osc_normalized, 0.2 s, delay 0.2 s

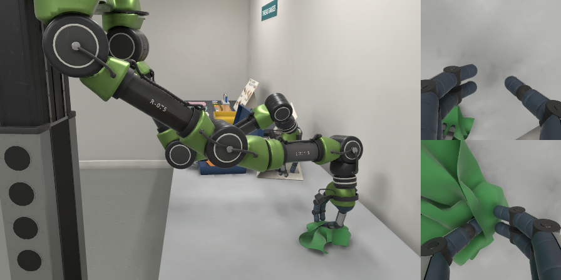R 680 18 863, -23 44 -87, -40 77 50, 7, tips 0 -13 145, 12 11 147, -12 12 147. L 616 237 943, 0 0 -100, 75 66 0, 33, tips 0 26 146, 12 -25 147, -12 -24 147. Base. Camera 355 -984 1351, -1 97 -24, 100 1 1

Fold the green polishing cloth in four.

[0.000, 0.000, 0.000, 0.000, 0.000, 0.000, 1.00, 0.000, 0.024, 0.000, 0.000, -0.025, 0.001, 0.000, -0.026, 0.001, 0.000, 0.000, 0.000, 0.000, 0.000, 0.000, 0.48, 0.000, 0.000, 0.000, 0.000, 0.000, 0.000, 0.000, 0.000, 0.000, 0.000, 0.000, 0.000]
